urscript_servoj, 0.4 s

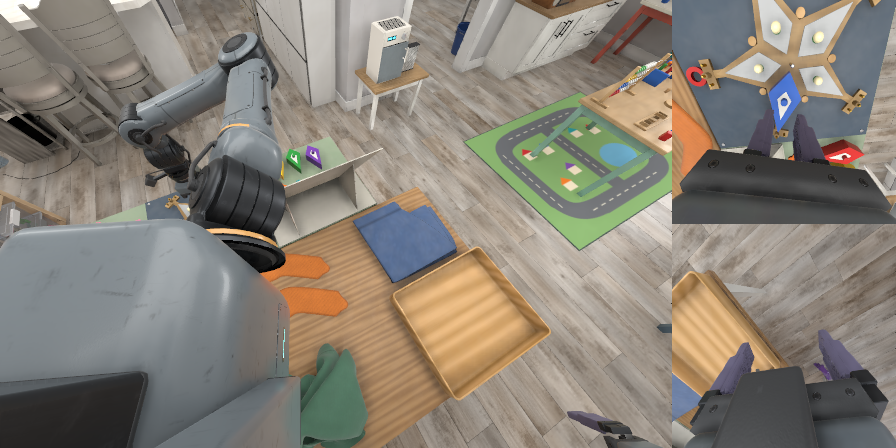R joints 41 -12 9 79 -36 -115 34, 628 -158 221, 14 2 -99, -2 -100 -2, 94. L joints 133 88 64 110 74 -4 77, -246 519 142, 0 0 -100, -9 100 0, 30. Torso joints 548. Base. Head 86 63. Camera 165 63 781, 3 45 -89, 100 -7 0
servoj([0.7126, -0.2168, 0.1510, 1.3769, -0.6253, -2.0008, 0.5906]) # right
rq_move(0) # right
servoj([2.3228, 1.5362, 1.1123, 1.9268, 1.2854, -0.0759, 1.3456]) # left
rq_move(175) # left
set_torso([0.548])
set_base([0.000, 0.000, 0.0000])
set_head([1.4994, 1.0987])

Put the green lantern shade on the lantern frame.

servoj([0.7144, -0.2169, 0.1507, 1.3753, -0.6250, -2.0006, 0.5909]) # right
servoj([2.3373, 1.4839, 1.1335, 1.9339, 1.2420, -0.0554, 1.3807]) # left
